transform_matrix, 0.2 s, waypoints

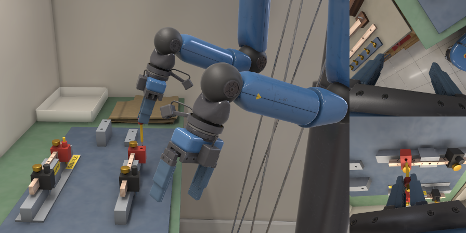R 417 -119 192, 31 -2 -95, 8 100 0, 14. L 411 274 189, 37 7 -93, -82 -45 -36, 94. Base. Camera 562 908 597, -21 -91 -36, -98 22 0
right matrix: -0.946 0.083 0.312 0.417 0.079 0.997 -0.024 -0.119 -0.313 0.002 -0.950 0.192; gripper: 0.014
left matrix: 0.438 -0.818 0.374 0.411 -0.892 -0.448 0.066 0.274 0.113 -0.362 -0.925 0.189; gripper: 0.094
base: 0.000 0.000 0.000

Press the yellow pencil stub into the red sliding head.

right matrix: -0.946 0.083 0.313 0.417 0.079 0.997 -0.025 -0.119 -0.314 0.001 -0.950 0.192; gripper: 0.000
left matrix: 0.438 -0.818 0.374 0.411 -0.892 -0.448 0.066 0.275 0.113 -0.362 -0.925 0.189
